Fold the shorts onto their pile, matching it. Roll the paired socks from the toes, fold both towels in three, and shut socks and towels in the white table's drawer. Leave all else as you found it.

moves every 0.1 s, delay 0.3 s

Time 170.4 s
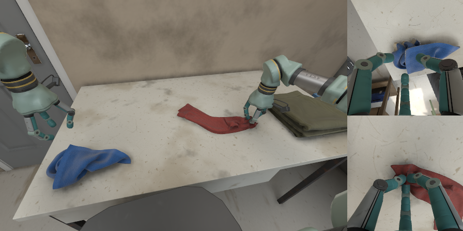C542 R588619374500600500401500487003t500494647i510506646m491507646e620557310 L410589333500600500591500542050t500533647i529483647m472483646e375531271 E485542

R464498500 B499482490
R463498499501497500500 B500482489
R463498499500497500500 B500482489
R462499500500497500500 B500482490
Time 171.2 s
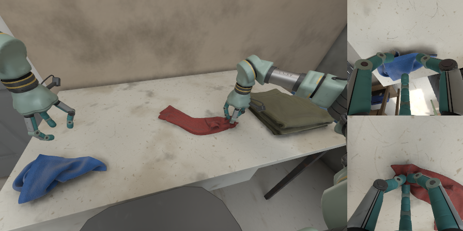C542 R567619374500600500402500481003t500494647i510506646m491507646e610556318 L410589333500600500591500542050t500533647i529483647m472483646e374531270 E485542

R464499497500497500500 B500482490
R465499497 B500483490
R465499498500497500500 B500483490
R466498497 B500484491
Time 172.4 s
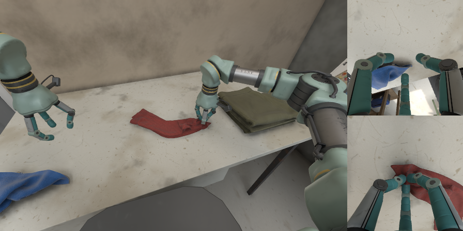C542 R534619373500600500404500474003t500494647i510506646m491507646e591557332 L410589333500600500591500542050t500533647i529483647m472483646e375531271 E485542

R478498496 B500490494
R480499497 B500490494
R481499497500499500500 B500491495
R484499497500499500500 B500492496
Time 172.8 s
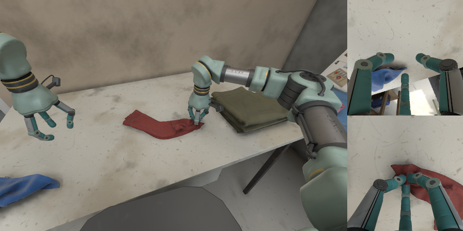C542 R527619372500600500404500471003t500494647i510506646m491507646e586557334 L410589333500600500591500542050t500533647i529483647m472483646e375531271 E485542

R486499497 B500494497
R488498497500499500500 B500495497
R489498498 B500495497
R491498498 B500496498
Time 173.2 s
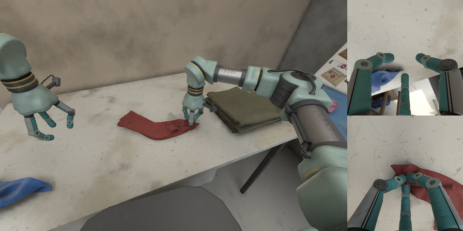C542 R521619372500600500404500470003t500494647i510506646m491507646e582557335 L410589333500600500591500542050t500533647i529483647m472483646e375531271 E485542

R494499498 B500497498
R496499498
R494499497500499500500
R491499496 B500499500
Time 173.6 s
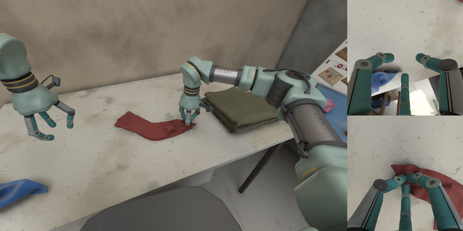C542 R518619372500600500405500470003t500494647i510506646m491507646e579557336 L410589333500600500591500542050t500533647i529483647m472483646e375531271 E485542

R490498495 B501498499
R490499495 B502496498
R491499495 B502495497
R489499494500499500500 B503493496
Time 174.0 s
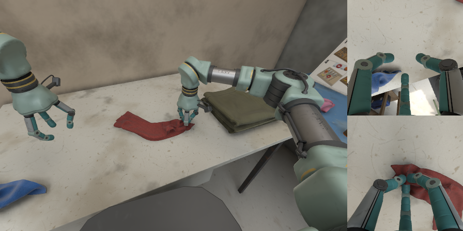C542 R516619371500600500405500469003t500494647i510506646m491507646e578557337 L410589333501600500591500542050t500533647i529483647m472483646e375531271 E485542

R487499493 B503492496
R485498492 L501498499 B504491496
R483499491500499500500 B504490495
R482498490 B504490495
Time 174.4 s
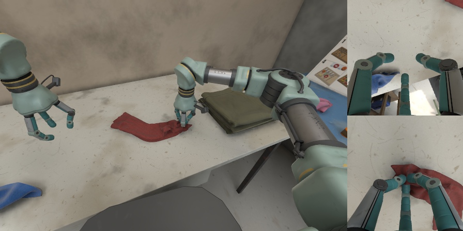C542 R513619369500600500405500468003t500494647i510506646m491507646e576557337 L410589333500600500591500542050t500533647i529483647m472483646e375531271 E485542

R482499491500498501500 B504490495
R482498490 B504491495
R483499491 B504491495
R484499491500499500500 B503492495
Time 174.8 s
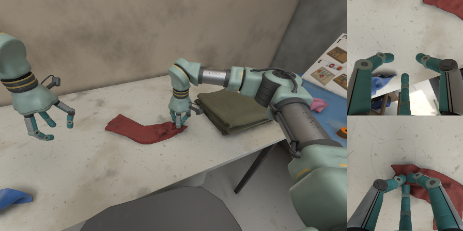C542 R507619367500600500406500467003t500494647i510506646m491507646e571558338 L410589333500600500591500542050t500533647i529483647m472483646e375531271 E485542

R486499492 B503492496
R489498493500499500500 B503494497
R491498494 B502495498
R493499496500499500500
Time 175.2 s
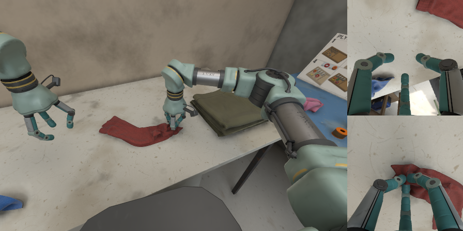C542 R502619364500600500406500466003t500494647i510506646m491507646e568558339 L410589333500600500591500542050t500533647i529483647m472483646e375530271 E485542

hold
R495498496 B501498499
R492499495501499500500 B502495497
R488499493 B504492495
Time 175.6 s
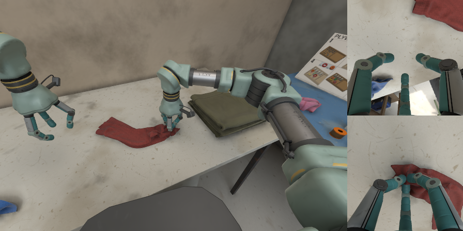C542 R499619363500600499406499465003t500494647i510506646m491507646e566558339 L410589333500600500591500542050t500533647i529483647m472483646e375530271 E485542

R485500492500498500500 B505490494
R482499490 B505488494
R482499490 B504489495
R484498490500499500500 B503491496
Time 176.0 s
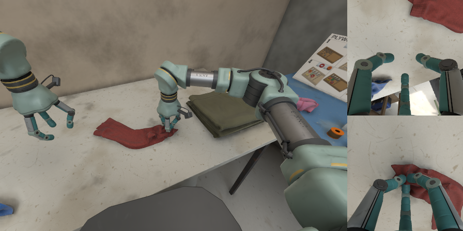C542 R496619362500600500407500464003t500494647i510506646m491507646e564558340 L410589333501600500591500542050t500533647i529483647m472483646e376531271 E485542

R489498492 B502495497
R493498495
hold
hold
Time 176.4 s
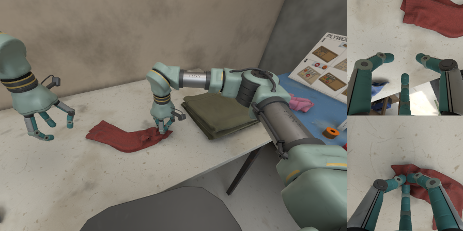C542 R491619359500600500407500463003t500494647i510506646m491507646e558558340 L410589333500600500591500542050t500533647i529483647m472483646e375530271 E485542

hold
hold
hold
E501500
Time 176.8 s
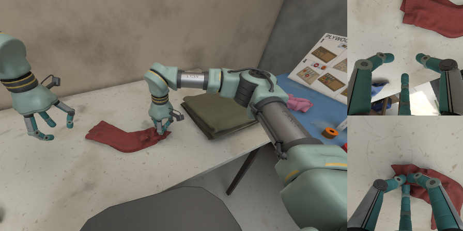C542 R490619359500600500407500463003t500494647i510506646m491507646e558558340 L410589333501600500591500542050t500533647i529483647m472483646e376530271 E485542

E514506
E538517
E562528
E571532
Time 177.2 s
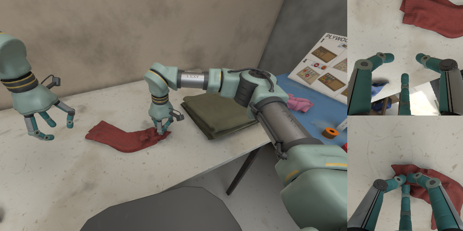C542 R491619359500600500407500464003t500494647i510506646m491507646e559558340 L411589334500600500591500541050t500533647i529483647m472483646e376530272 E486542

E557525
hold
hold
hold
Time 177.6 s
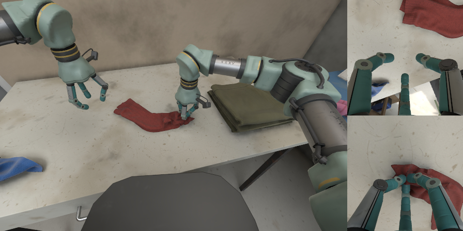C548 R520617359500600500401500485003t500494647i510506646m491507646e582556325 L436587352500600500598500520050t500533647i529483647m472483646e388529300 E498548

hold
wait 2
R500497499500500498500 L496498497
R499495499501500495500 L492498495
R498492499501499491500 L485498493
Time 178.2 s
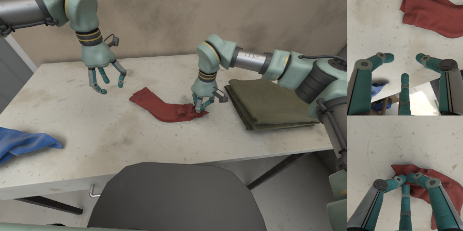C550 R530616357500600500400500493003t500494647i510506646m491507646e589556318 L445586357500600500599500512050t500533647i529483647m472483646e394528309 E503550

R497491498501499489500 L481497492
R496490498501499486500 L476497491
R496490499502499485500 L474497489
R495490499502498484500 L471497488
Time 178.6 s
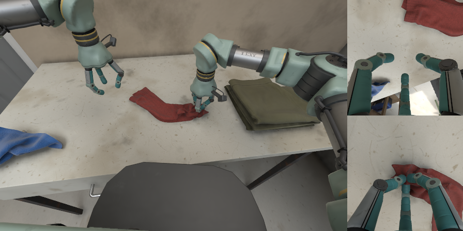C550 R529615357507600500401507493003t500494647i510506646m491507646e585553320 L442586356500600500599500512050t500533647i529483647m472483646e391528307 E503550

R495491499502498483500 L469497487
R495492498502498483500 L467496487
R494494498502499483500 L466496486
R494496498502499484500 L466496486
